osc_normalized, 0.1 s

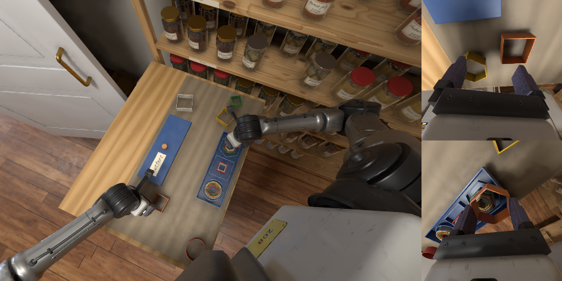R 306 -269 101, 17 -2 -98, -13 -99 0, 65. L 370 156 82, 0 0 -100, -99 -17 0, 90. Base. Camera 199 -35 795, 23 -21 -95, -67 -74 0

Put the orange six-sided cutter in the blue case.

[-0.012, 0.037, -0.004, 0.008, 0.010, 0.013, -0.11, 0.059, 0.090, -0.002, 0.001, 0.003, 0.087, -0.92, 0.000, 0.000, 0.000]
